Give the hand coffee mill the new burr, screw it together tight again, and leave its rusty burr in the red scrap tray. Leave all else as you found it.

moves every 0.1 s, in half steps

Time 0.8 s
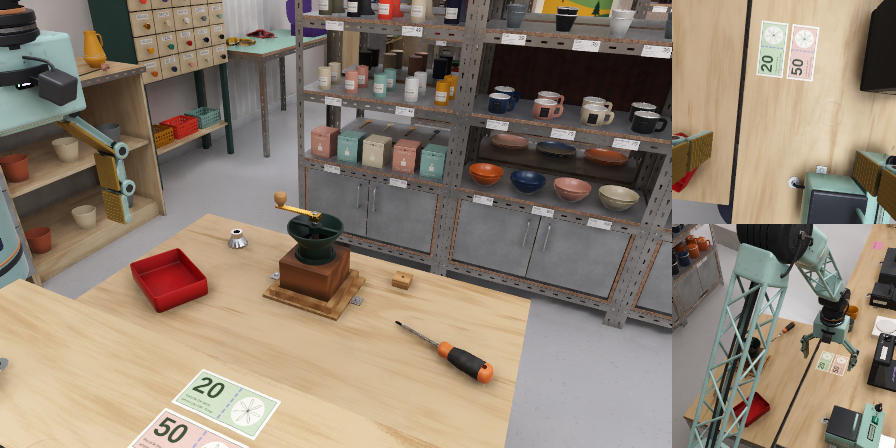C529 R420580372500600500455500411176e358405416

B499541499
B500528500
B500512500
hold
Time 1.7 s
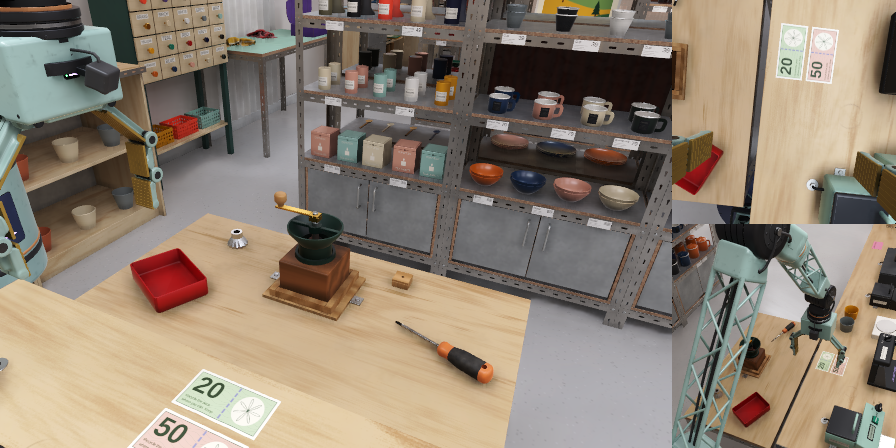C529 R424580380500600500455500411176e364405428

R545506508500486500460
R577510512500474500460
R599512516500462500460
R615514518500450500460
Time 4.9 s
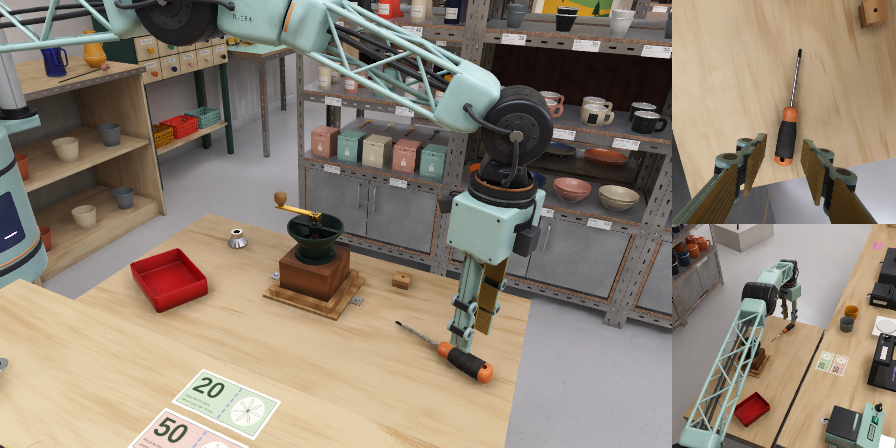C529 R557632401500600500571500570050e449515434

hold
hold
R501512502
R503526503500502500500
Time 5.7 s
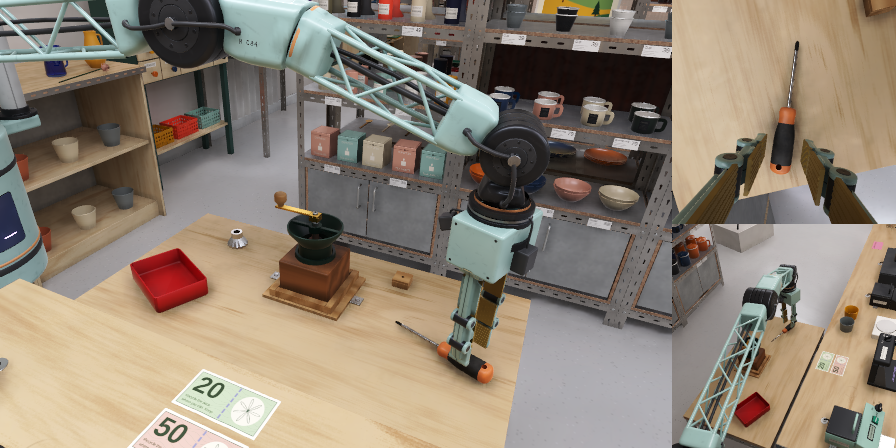C529 R558641402499600500573500569050e450523435

R500538500
R500534500
R500526500
R501512498
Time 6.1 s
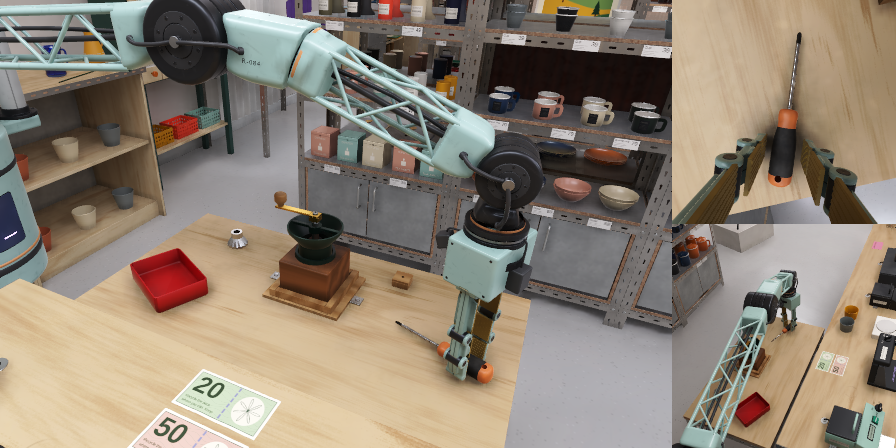C529 R558648402499600500573500569050e451528435

R501502498
R500500500
R499500502500500500460
R500498500500500500460
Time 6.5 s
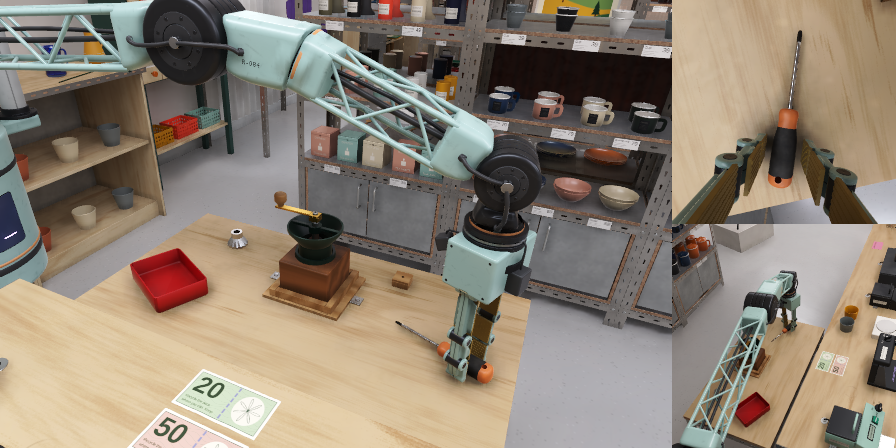C529 R558649401500600500573500569050e451528435

R500500500500500500460
R500500500500500500460
R500500500500500500467
hold
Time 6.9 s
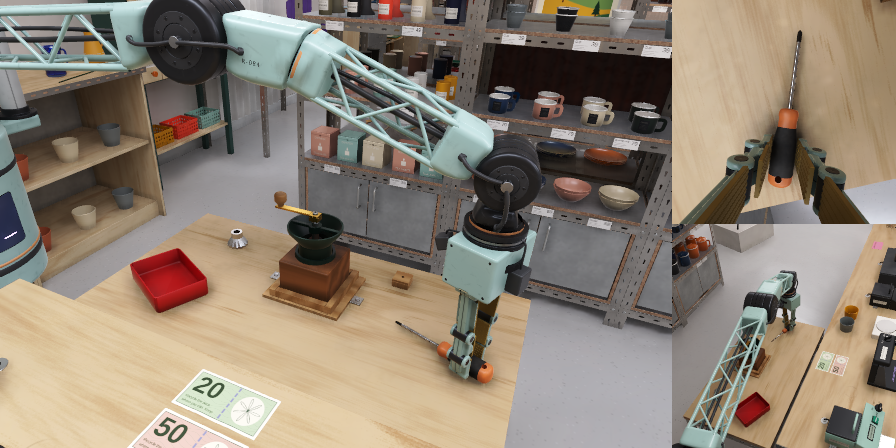C529 R558649401500600500573500569032e451528434

hold
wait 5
R494484500499506498505
R487466503497514497500
R473454509493522494500
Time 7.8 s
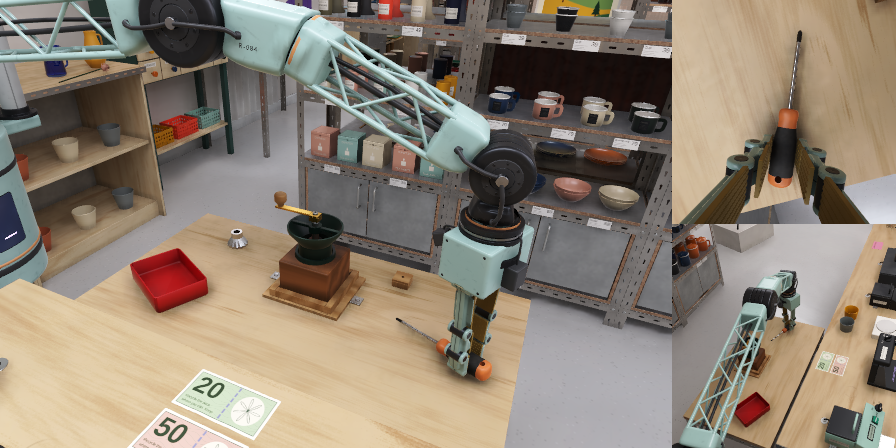C529 R556646402502600499576500565032e450519435

R463462515489528493500
R454462517487530494500
R452464516486534496500
R450470518484542498500
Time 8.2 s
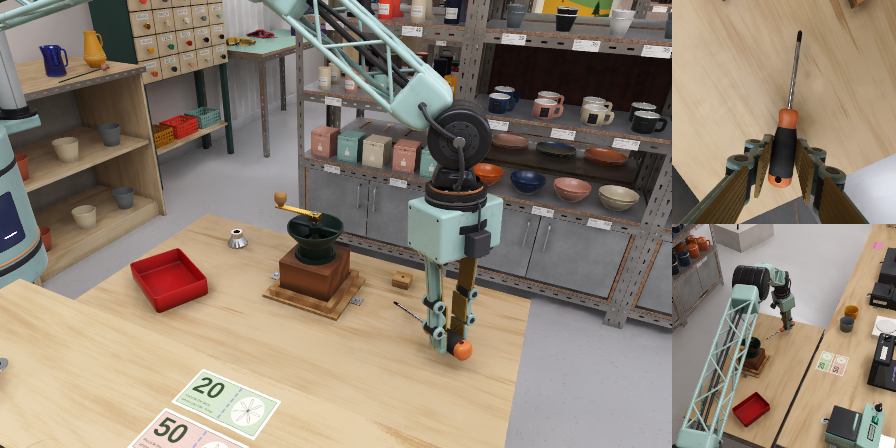C529 R547638405508599489589498545032e445491441

R449474520482544497500
R447474519482544499500
R450476518481546501500
R450478518480546505500
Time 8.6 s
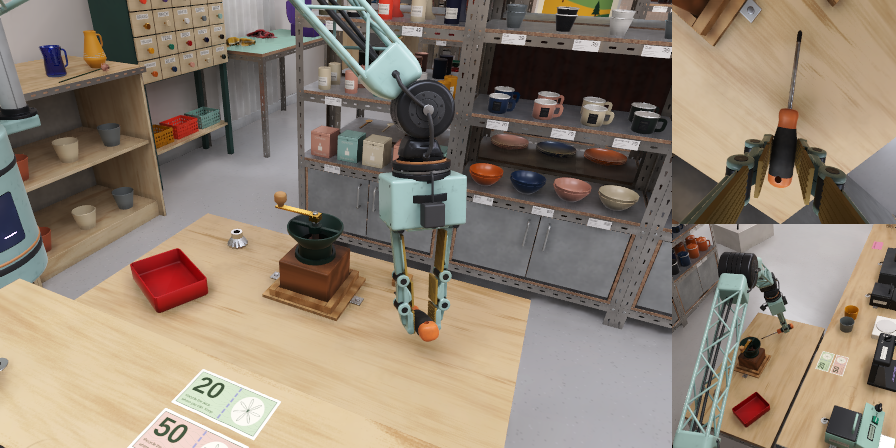C529 R536632409506596474599497513032e441477450

R451478522478546506500
R444478533476550506500
R436480547475556508500
R450490557477552510500
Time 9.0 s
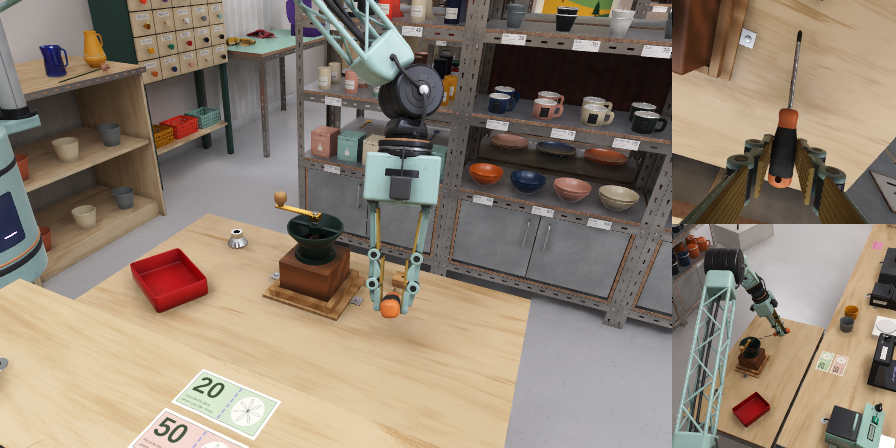C529 R523627416492591460597498476032e441473462

R479510565482538512500
R500518560491524510500
R512506549499510504500
R517482538509502496500
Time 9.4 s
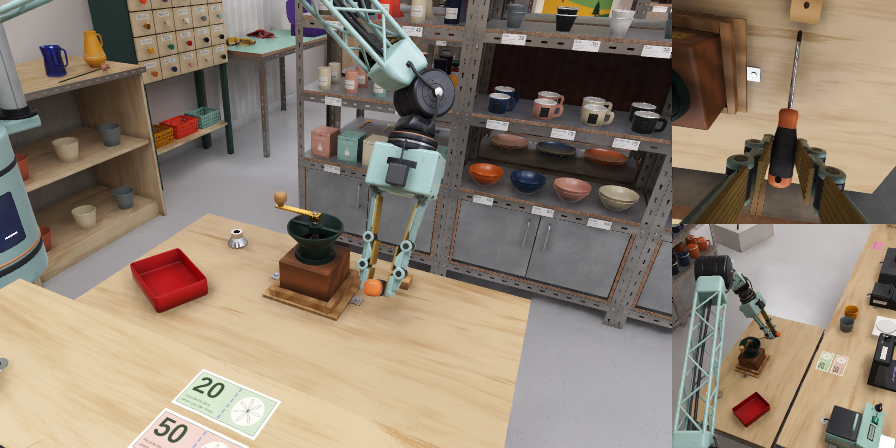C529 R522629429479587455590500457032e446482472

R517462536519500493500
R519452538525500490500
R520450541526500488500
R521454545526500488500
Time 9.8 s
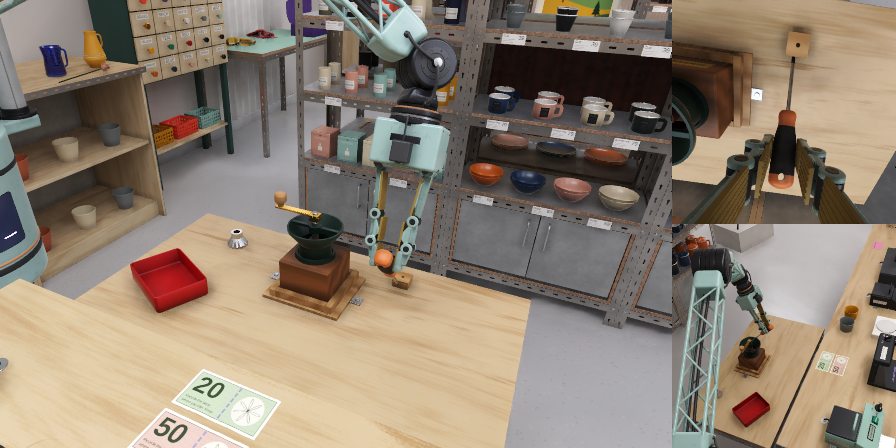C529 R526620437486594468591499458032e442472471

R524458550528502489500
R526464550528502489500
R527472553528500489500
R527478553528500489500
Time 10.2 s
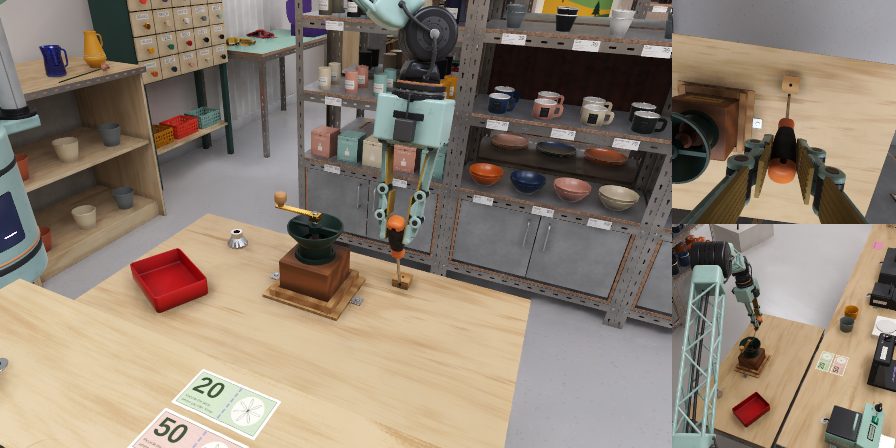C529 R531612448493599485590500457032e438464470

R524484550526500488500
R519492538521500491500
R512496526514500493500
R505488512509502496490
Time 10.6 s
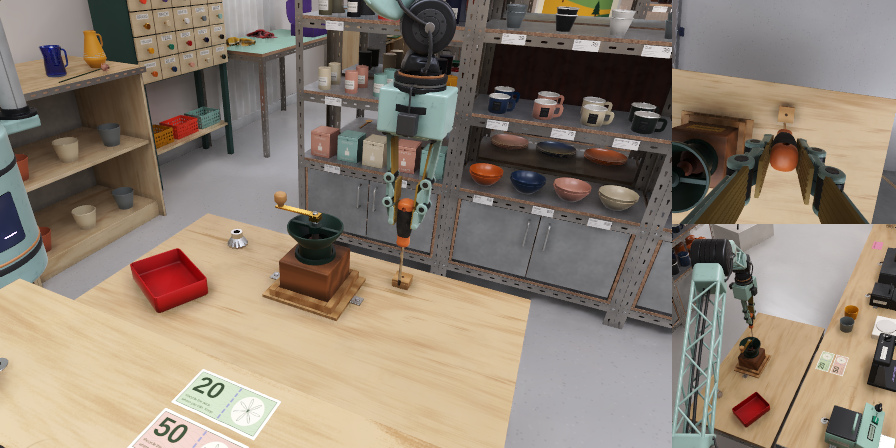C529 R535610457499600498590500457032e436462468

R496470501505510497500
R479446492502524499500
R461424492502542501500
R448412494501560502500
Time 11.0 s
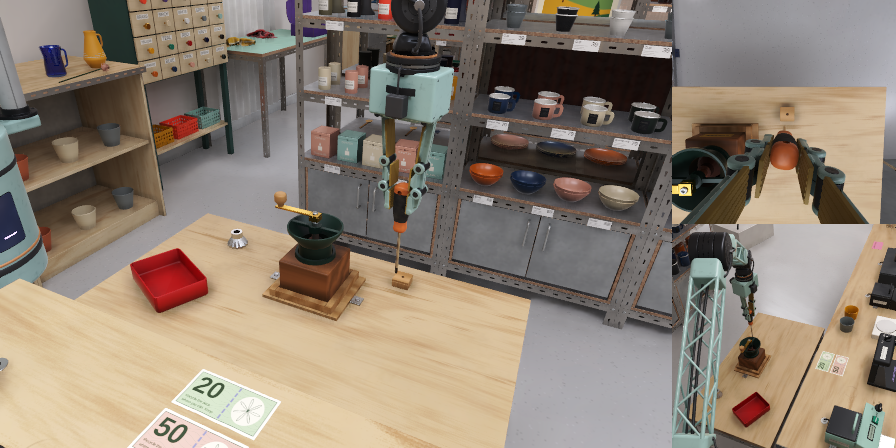C529 R531599456502600500581499441031e430452467

R441412497501572504500
R438420498501576504500
R440424500501578504500
R442426501500578506500
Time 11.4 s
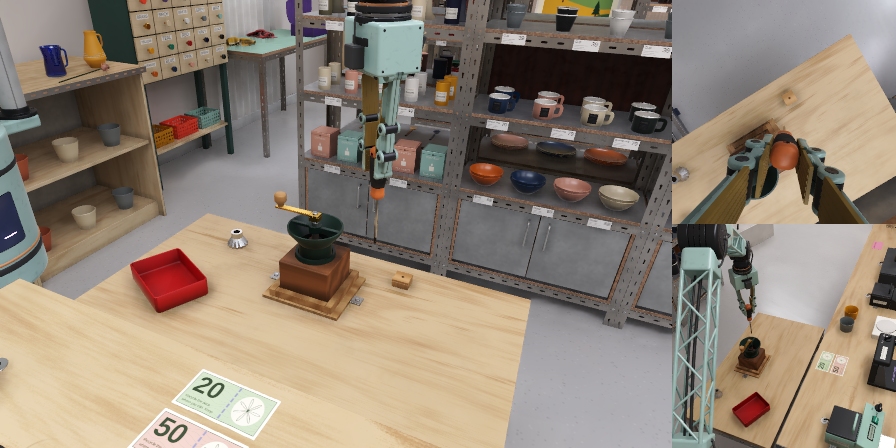C529 R518581456503600500535499407031e416434468

R442426501500578506500
R442424501501580504500
R437420502501580504500
R432424500501574504500
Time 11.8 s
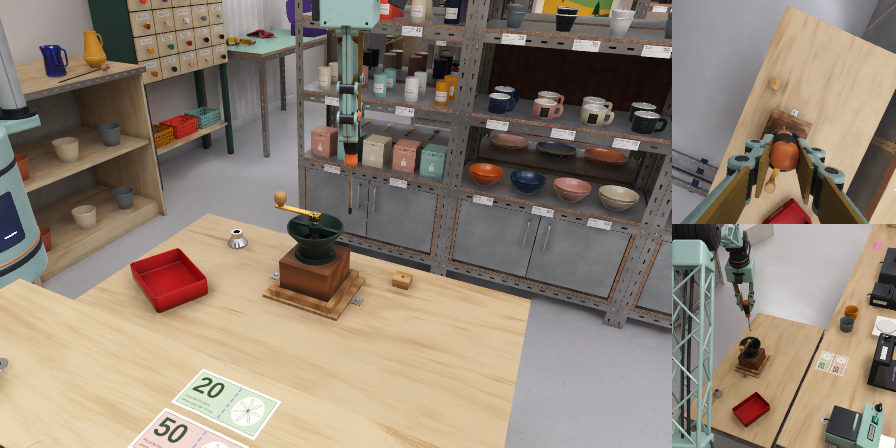C529 R504564456502600500476500403031e402420469

R425432501501564504500
R434458501501550504500
R458500501501532504500
R484526500500516506500
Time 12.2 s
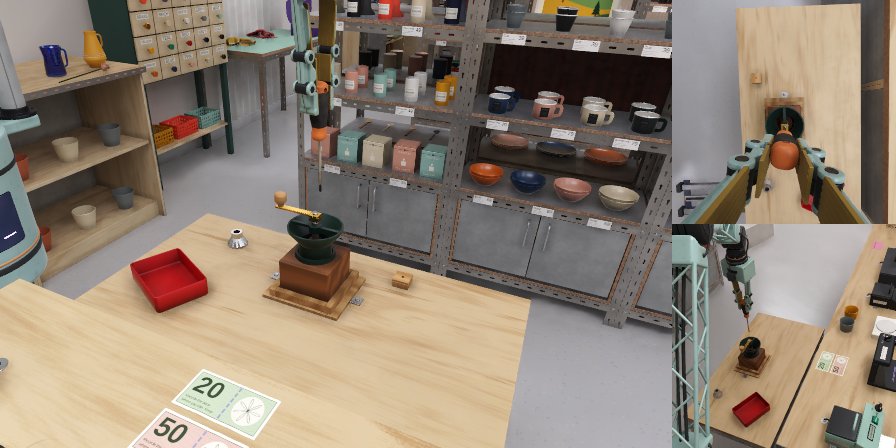C529 R491555456502600500441501419031e389410470

hold
hold
hold
R500500500501500498500
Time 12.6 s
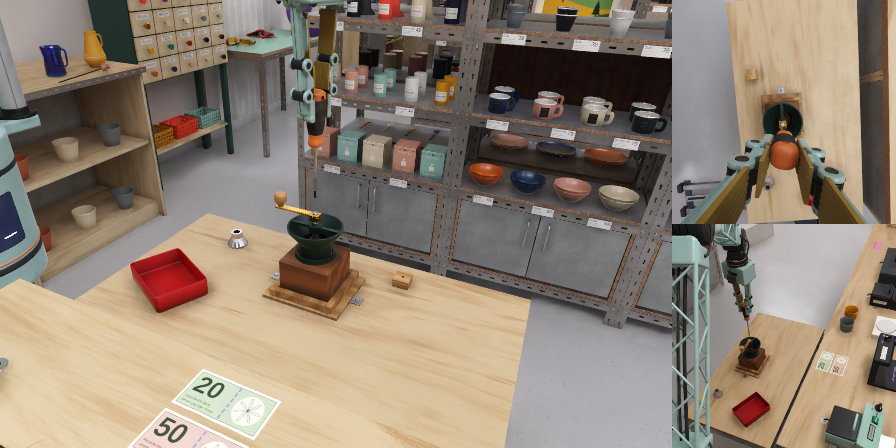C529 R491558456500600500439500421031e391411469

hold
hold
R499502502500516500500
R499506502500536500500
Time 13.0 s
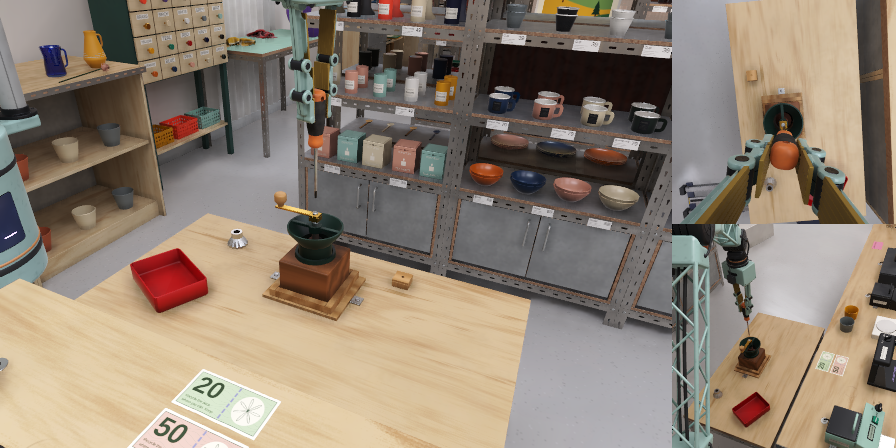C529 R490558456500600500435500424031e391411469

R501508502500556500500
R501510502500570500500
R501510502500578500500
R500510500500580500500
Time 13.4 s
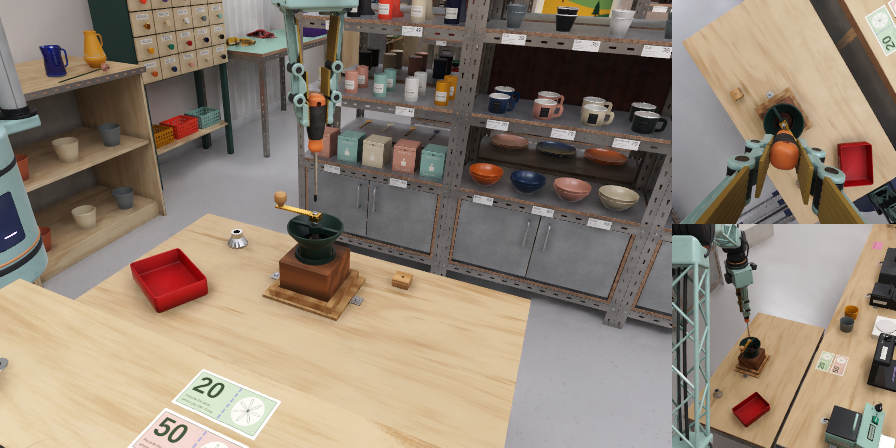C529 R491560457500600500406500465031e392412470

R500512500500580500500
R501512502500580500500
R501512502500580500500
R501510502500576500500
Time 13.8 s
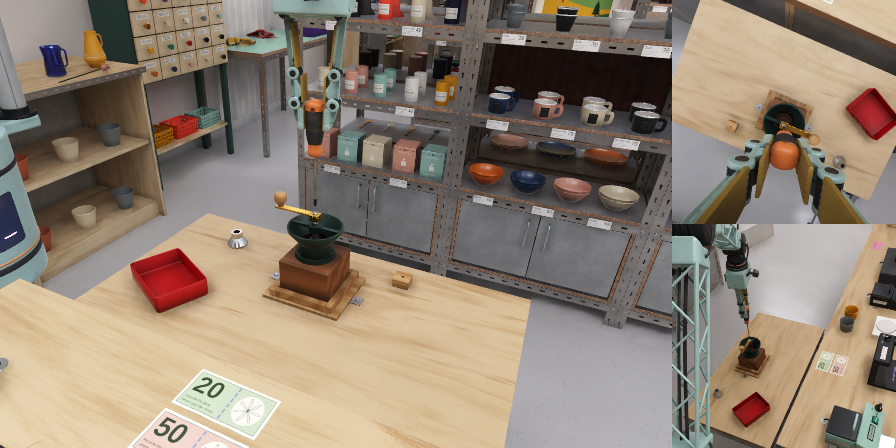C529 R491562457500600500402500518031e393413470

R501508502500560500500
R501508502500542500500
R500516500500524500500
R500524500501506498500
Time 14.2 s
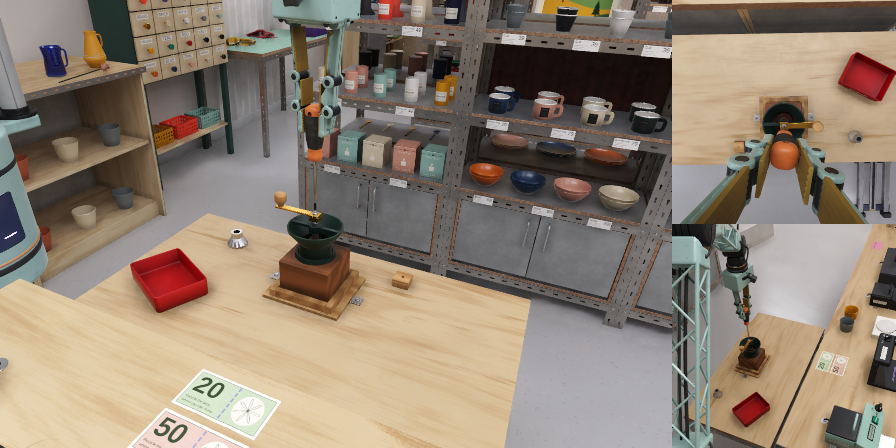C529 R491565457500600500418500557031e395414470

R500516500501486498500
R498508499500472500500
R500508500500464500500
R500506500500460500500
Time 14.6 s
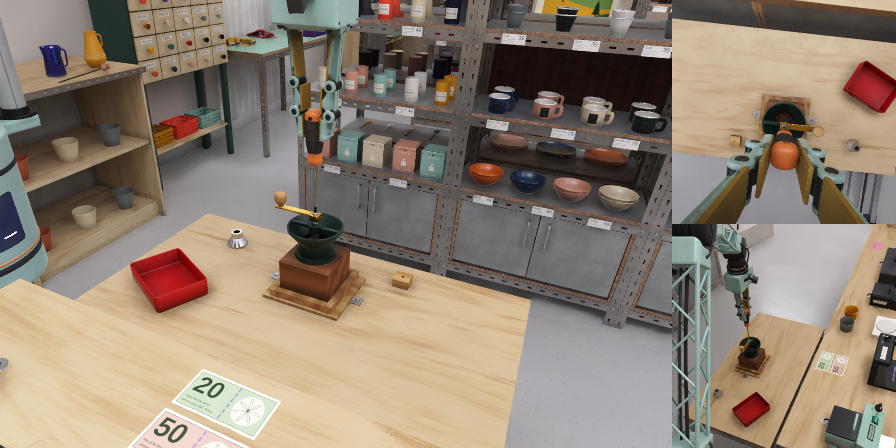C529 R491567457500600500409500542031e395414469

R500506500500454500500
R500506500500446500500
R500506500500434500500
R498506499500424500500
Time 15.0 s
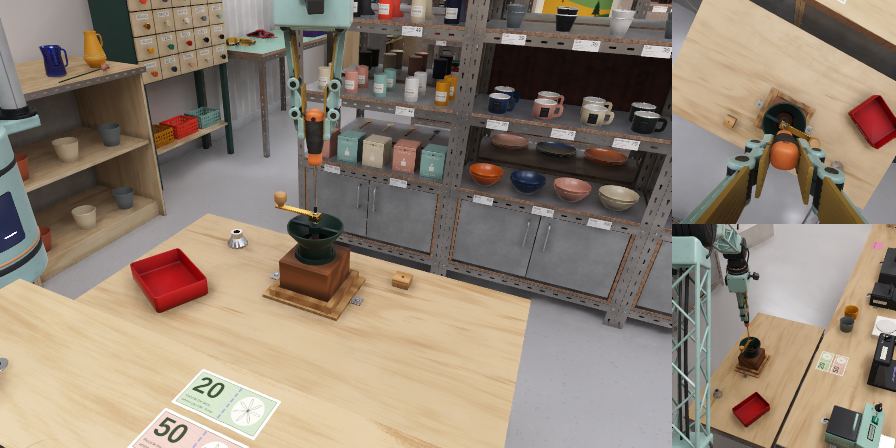C529 R491567457500600500400500510031e395414469

R498506499500420500500
R498506499500420500500
R498506499500420500500
R500506500500420500500
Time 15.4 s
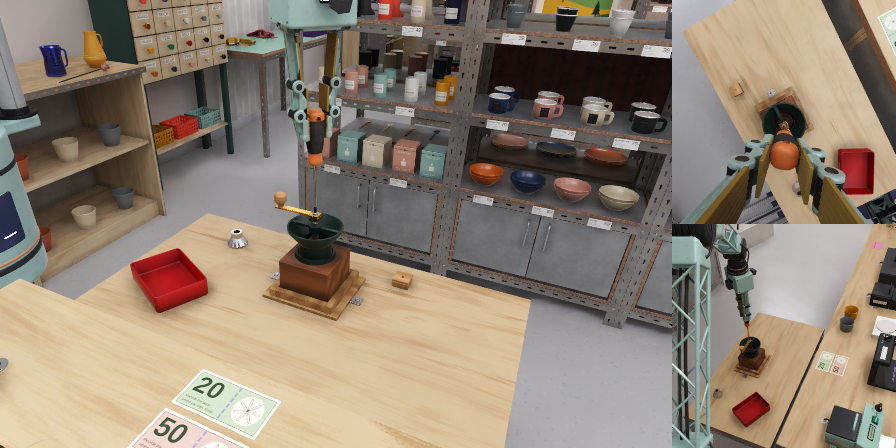C529 R490567457500600500416501445031e394414469

R500506500500420500500
R500506500500420500500
R501506498500420500500
R501506498500420500500
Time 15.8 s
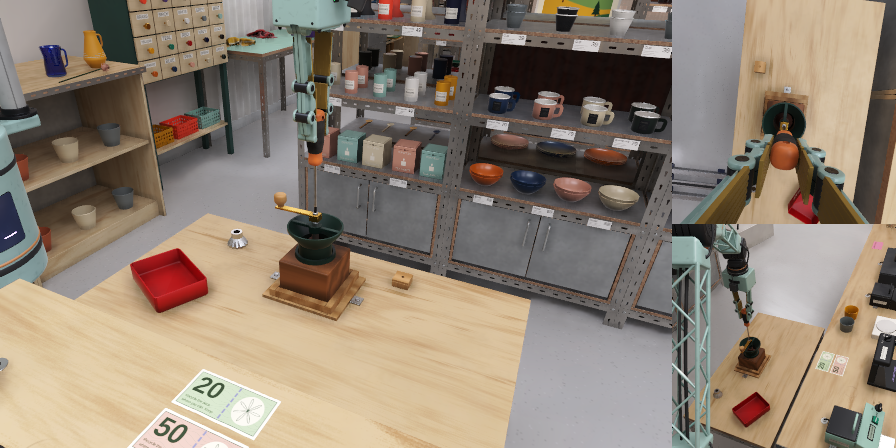C529 R490567457500600500462500407031e394414469

R501506498500420500500
R501506498500420500500
R501506498500420500500
R501506498500420500500
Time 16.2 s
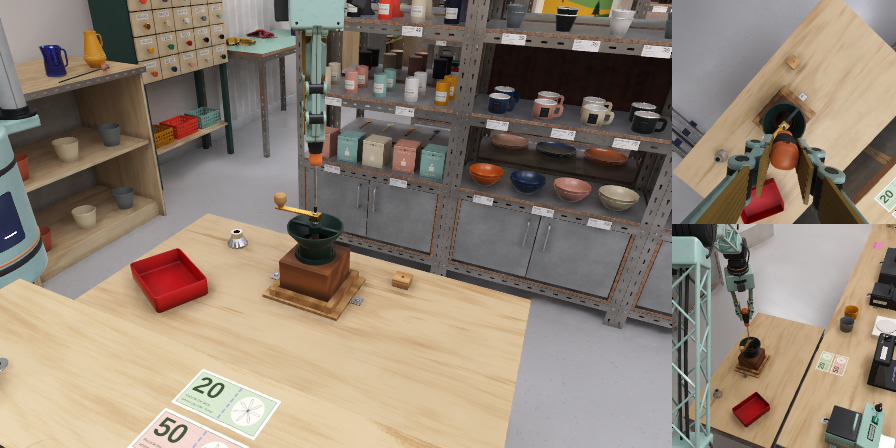C529 R490566456500600500522500402031e394414469

R500506500500420500500
R501506498500422500500
R501506498500422500500
R501506498500420500500
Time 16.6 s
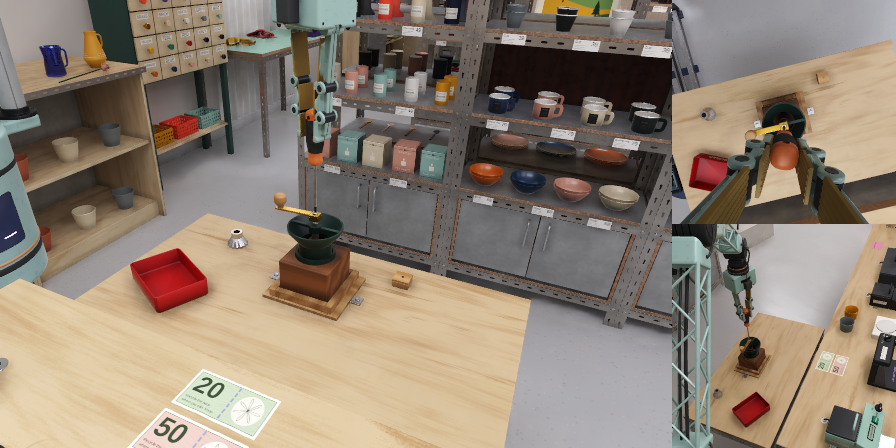C529 R490566456500600500573500432031e394414469

R502506501500420500500
R502506501500420500500
R502506501500420500500
R502506501500420500500
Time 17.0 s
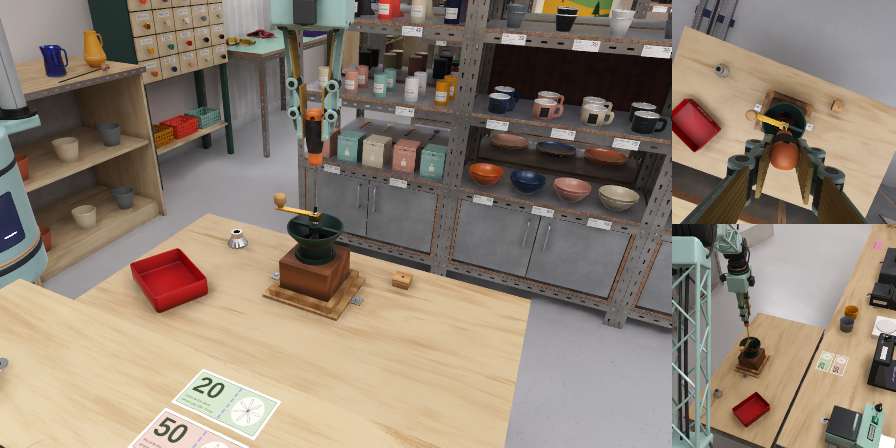C529 R491566456501600500599499486031e394414469

R502506501500420500500
R502506499500420500500
R502506501502420501500
R502506501499420502500
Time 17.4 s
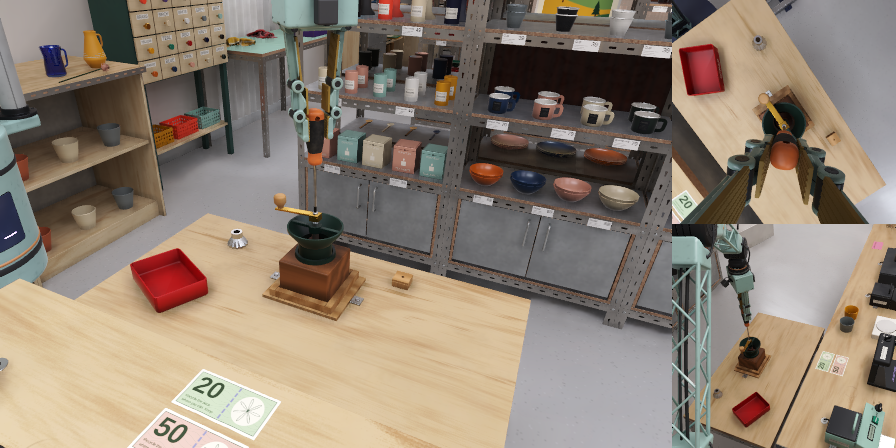C529 R491566456501600500589499545031e395414469

R502506501500420500500
R500506500500420500500
R500506500500420500500
R501506502500432500500
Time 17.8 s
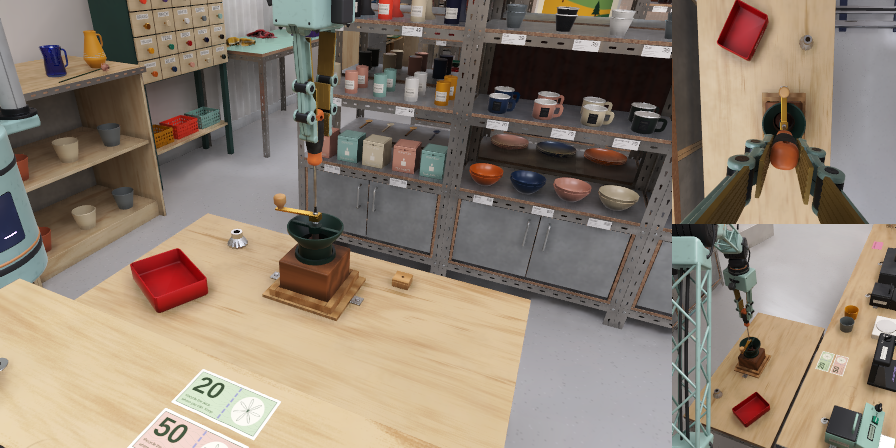C529 R491566456501600500548499588031e395414469

R502506501499464502500
hold
R500506500500498500500
hold
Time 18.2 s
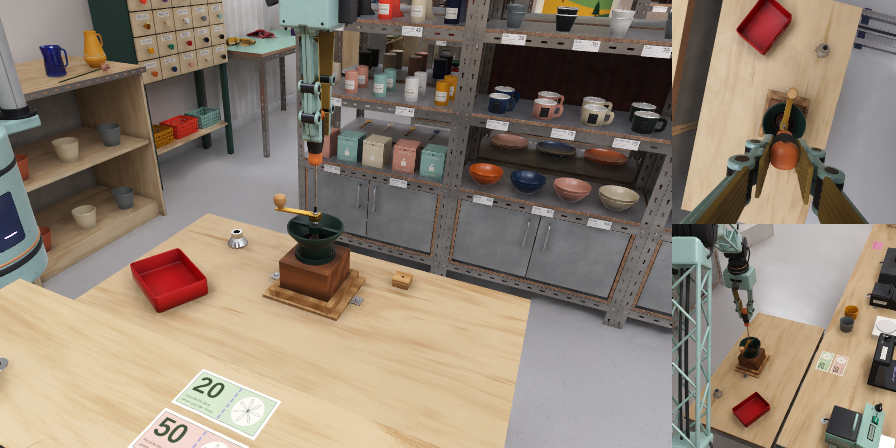C529 R492566456500600500534500594031e395415469

hold
R500496500500504500500
R500488500500512500500
R499488498500540500500
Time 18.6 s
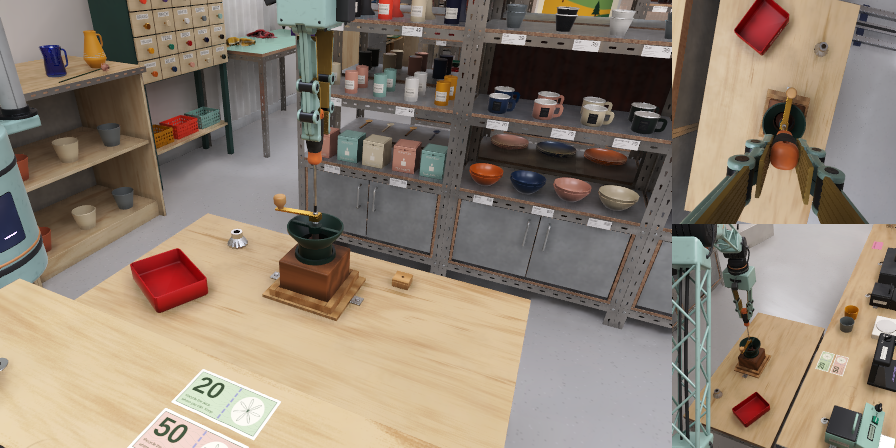C529 R491565456500600500537500593031e394414469

R499494498500566500500
R501500498502576501500
R498500499500578500500
R498500499499580502500
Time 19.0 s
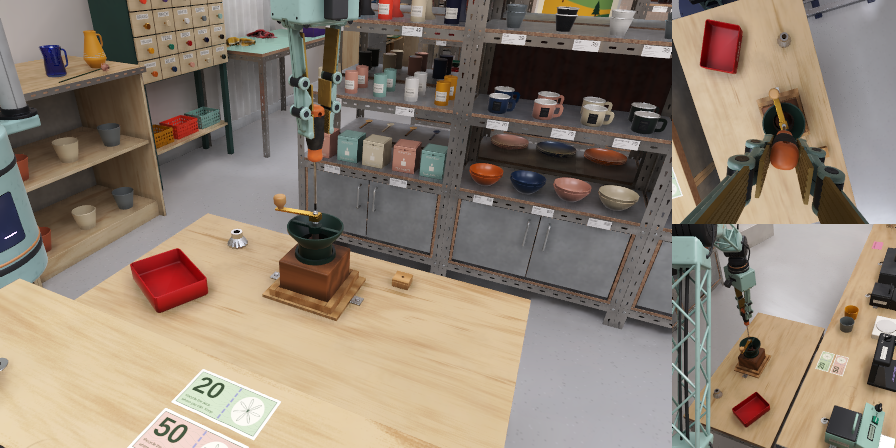C529 R491565456501600500581500559031e394414469

R498500499500580500500
R498500499500578500500
R498498499500578500500
R500498500500578500500
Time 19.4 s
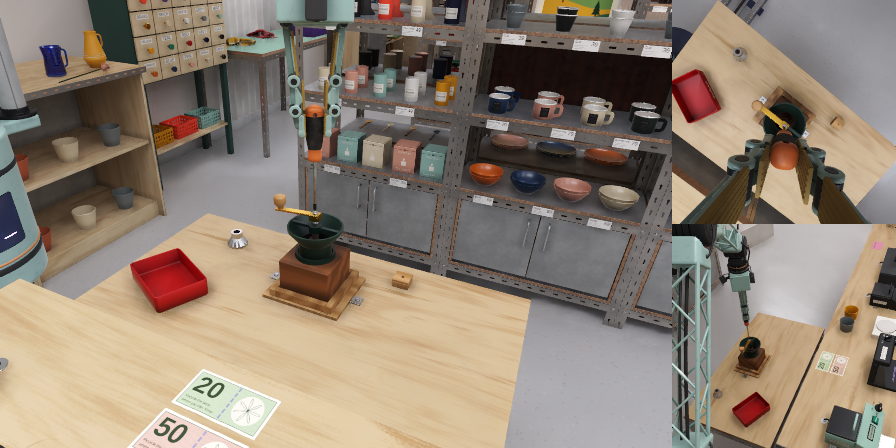C529 R491565456500600500600500502031e394414469

R498500499500578500500
R498500501500578500500
R498500501500580500500
R499500502500580500500
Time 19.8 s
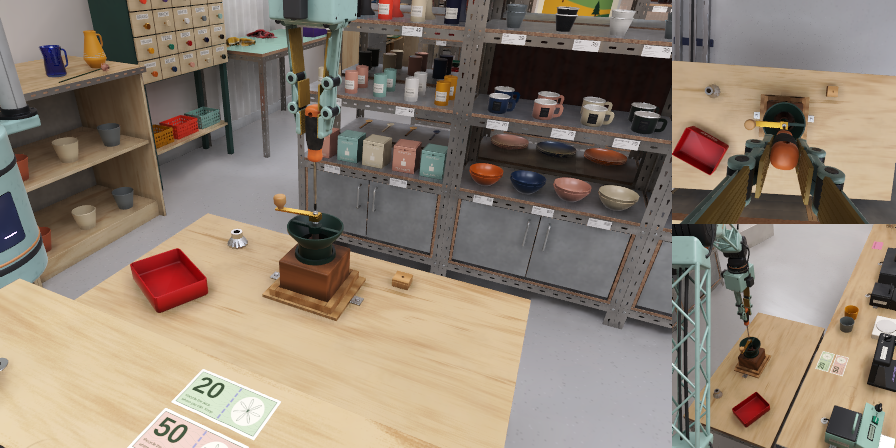C529 R490565456500600500583500444031e393413469

R499500502502578501500
R499500502502578501500
R500500500500580500500
R499500502500578500500
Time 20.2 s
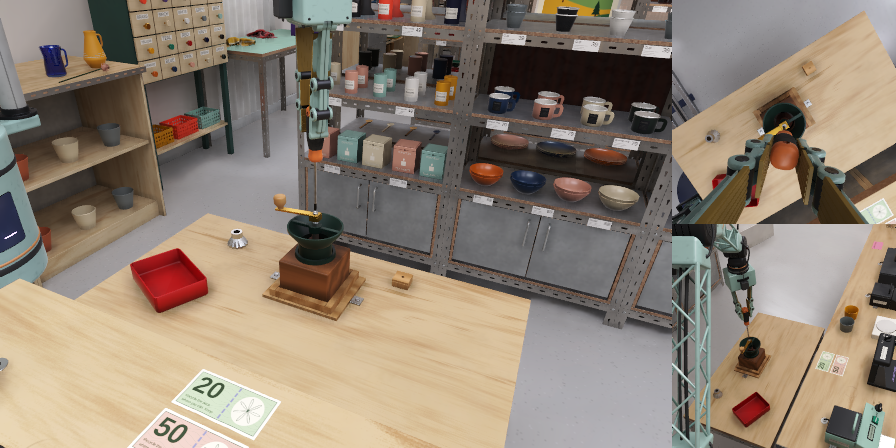C529 R490565456500600500543500410031e394413469

R499498502500578500500
R499498502500580500500
R499500502500578500500
R501500502500578500500
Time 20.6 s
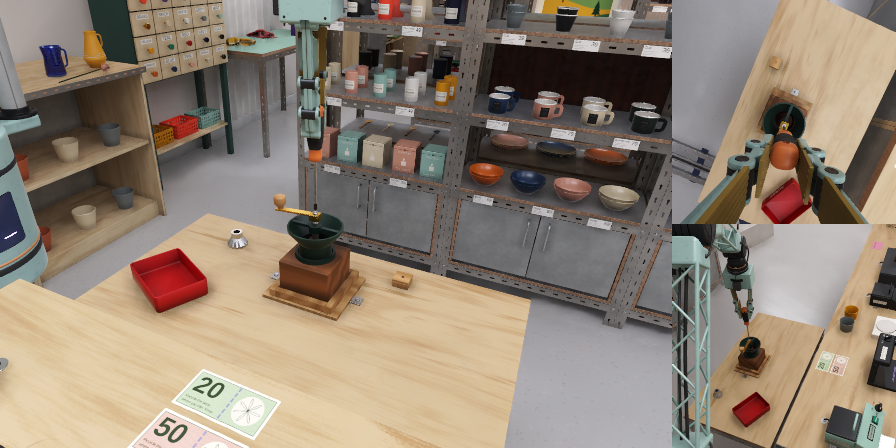C529 R490565457500600500476500403031e393413469

R501500502500578500500
R502500501502578501500
R502500501502580501500
R500500500500580500500
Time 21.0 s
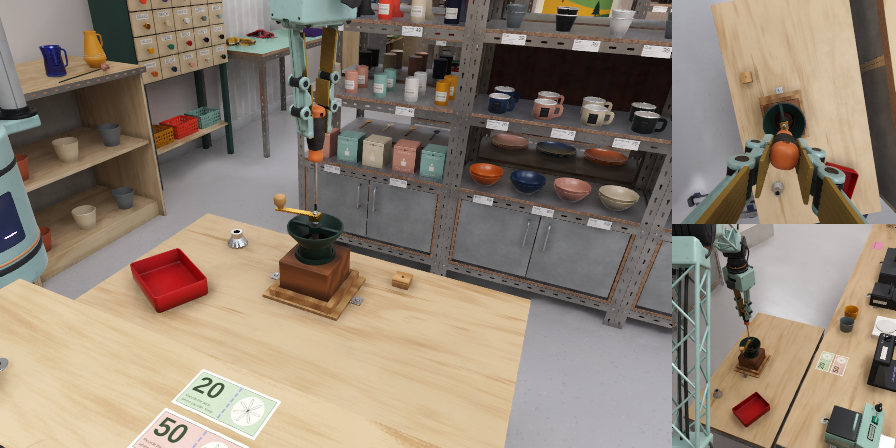C529 R491565457500600500425500434031e394414469

R499500502500580500500
R502498501500578500500
R502498501500578500500
R502500501500578500500
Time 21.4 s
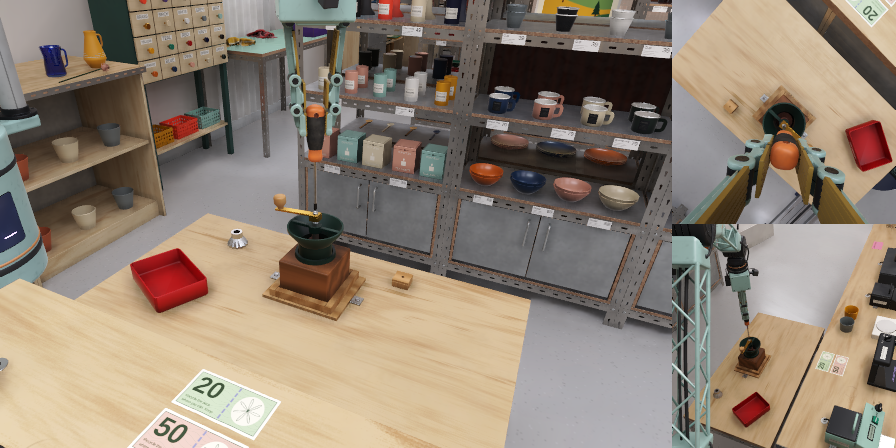C529 R491565457500600500401500490031e394414469

R502500501500578500500
R502502501500568500500
R500508500500540500500
R500514500500502500500
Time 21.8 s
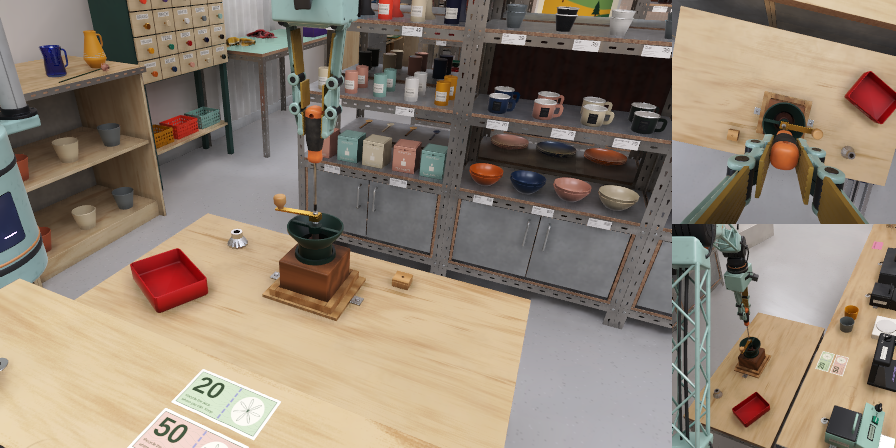C529 R491565457500600500406500535031e395414469

R498510499500460500500
R498504499500430500500
R498504499500420500500
R500504500500418500500
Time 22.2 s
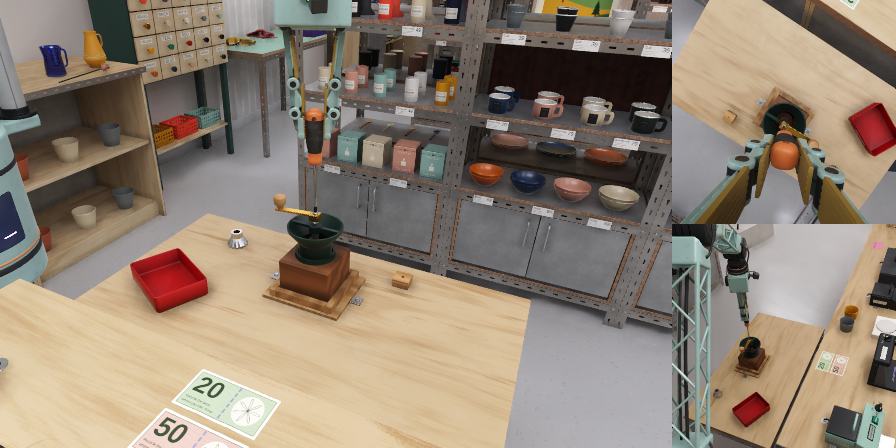C529 R491566457500600500400500494031e394414469

R500504500500418500500
R498504499500420500500
R498504499500418500500
R498502499500418500500
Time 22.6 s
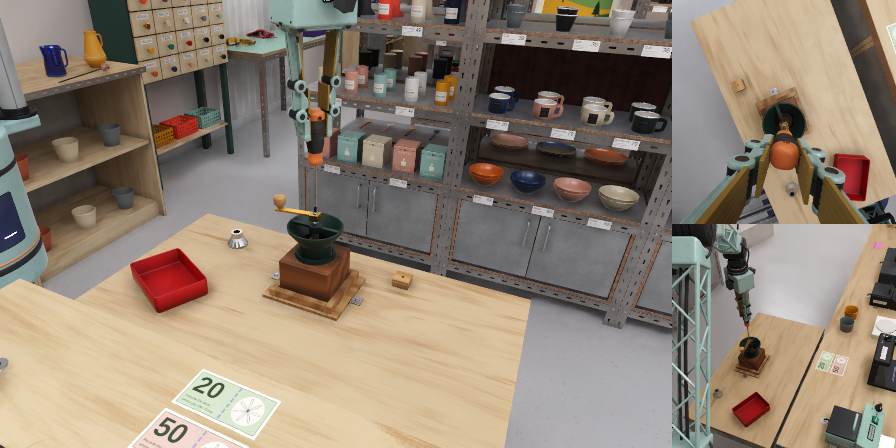C529 R490566457500600500422500437031e394414469

R500504500500418500500
R501504498500420500500
R501504498500420500500
R501504498500418500500
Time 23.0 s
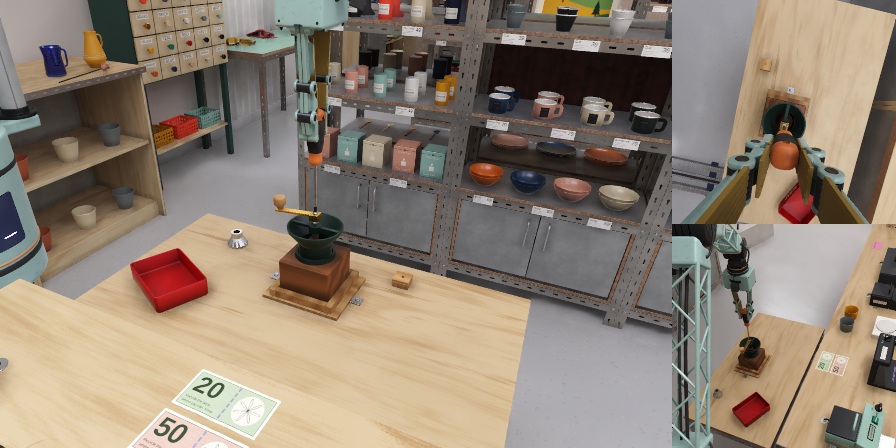C529 R490566457500600500473500404031e394414469

R500504500500418500500
R500504500500418500500
R501504498500420500500
R501502498500418500500
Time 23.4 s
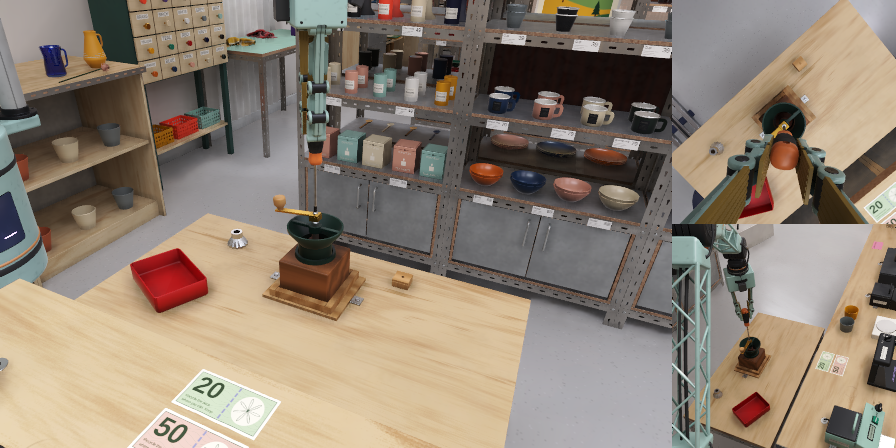C529 R490566457500600500526500404031e394414469

R501504498500418500500
R501504498500420500500
R502504499500420500500
R502504499500418500500
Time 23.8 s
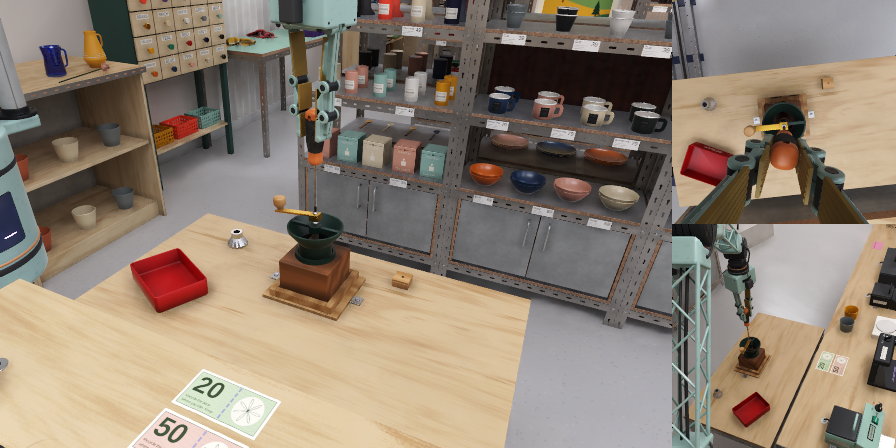C529 R490566456500600500582500442031e394414469

R502504501500418500500
R502504501500420500500
R502504501500420500500
R502504501500418500500
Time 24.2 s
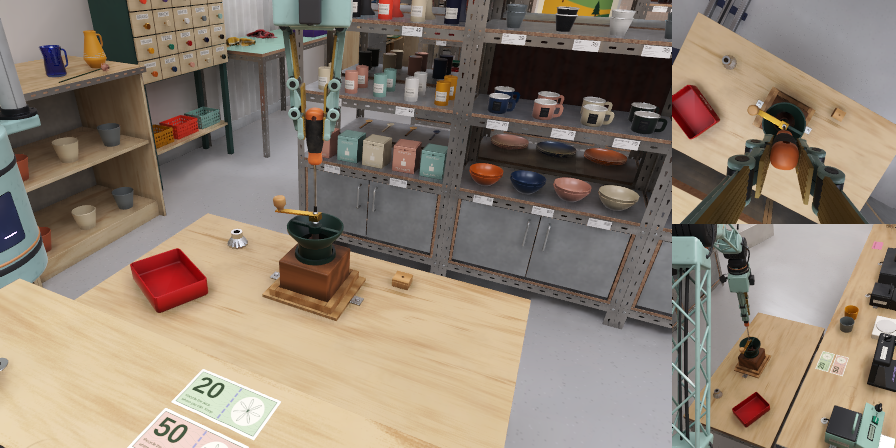C529 R491566456500600500600500493031e394414469

R502504501500418500500
R502504501500420500500
R502504501500420500500
R502504501500418500500
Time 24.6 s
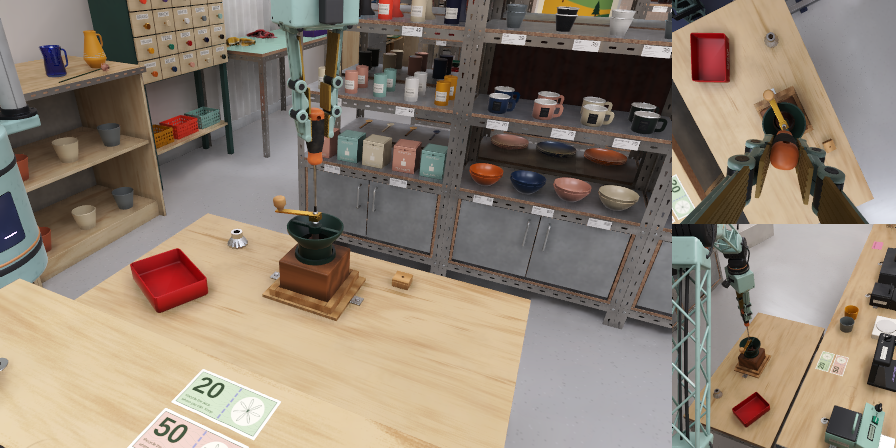C529 R491566456501600500581500558031e395414469

R502504501500418500500
R502504501499420502500
R500500500500438500500
R500492500500472500500
